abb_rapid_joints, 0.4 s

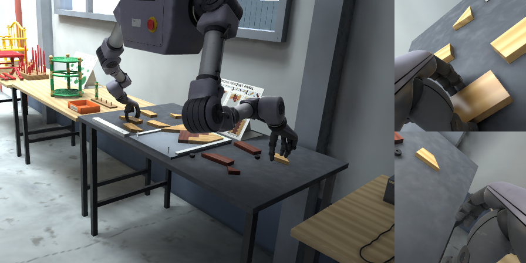R joints -37 21 129 7 -54 16, 292 -331 145, 0 0 -100, 100 0 0, 56, tips 15 11 124, 24 82 125, 5 82 125, -11 40 66, -27 38 59. L joints 0 48 45 97 -31 -58, 340 683 19, 7 0 -100, -99 -12 -7, 47, tips 15 -14 124, 23 -76 125, 5 -76 126, -11 -40 66, -27 -37 60. Torso joints 610. Base. Camera -800 -1013 613, 67 68 -30, 73 -68 7
T_ROB_R: MoveAbsJ [-36.9,21.0,129.0,6.9,-54.5,16.1], vmax, fine, tool0;
T_ROB_R: g_MoveTo 55.9;
T_ROB_R: Set_thumb [15.1,11.1,124.0];
T_ROB_R: Set_index [23.7,81.8,125.3];
T_ROB_R: Set_middle [5.0,82.2,125.5];
T_ROB_R: Set_ring [-11.3,40.2,66.0];
T_ROB_R: Set_little [-27.1,37.8,59.1];
T_ROB_L: MoveAbsJ [-0.5,48.1,45.3,97.0,-30.9,-58.2], vmax, fine, tool0;
T_ROB_L: g_MoveTo 47.2;
T_ROB_L: Set_thumb [15.0,-13.9,124.4];
T_ROB_L: Set_index [23.1,-76.2,125.5];
T_ROB_L: Set_middle [5.0,-76.0,125.6];
T_ROB_L: Set_ring [-11.3,-39.8,66.4];
T_ROB_L: Set_little [-27.0,-37.4,59.7];
Set_torso [609.9];
Set_base [0.0,0.0,0.0];

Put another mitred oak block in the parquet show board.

T_ROB_R: MoveAbsJ [-36.9,20.9,129.0,6.9,-54.5,16.0], vmax, fine, tool0;
T_ROB_R: g_MoveTo 56.2;
T_ROB_R: Set_thumb [14.7,11.1,124.0];
T_ROB_R: Set_index [23.3,81.6,125.3];
T_ROB_R: Set_middle [5.0,81.6,125.5];
T_ROB_R: Set_ring [-11.4,40.1,65.8];
T_ROB_R: Set_little [-27.3,37.8,58.7];
T_ROB_L: MoveAbsJ [-1.7,48.8,47.1,96.6,-30.6,-56.5], vmax, fine, tool0;
T_ROB_L: g_MoveTo 29.3;
T_ROB_L: Set_thumb [16.0,-37.3,120.5];
T_ROB_L: Set_index [22.2,-66.2,123.6];
T_ROB_L: Set_middle [5.0,-66.2,122.5];
T_ROB_L: Set_ring [-11.3,-39.9,61.1];
T_ROB_L: Set_little [-27.0,-37.4,56.2];
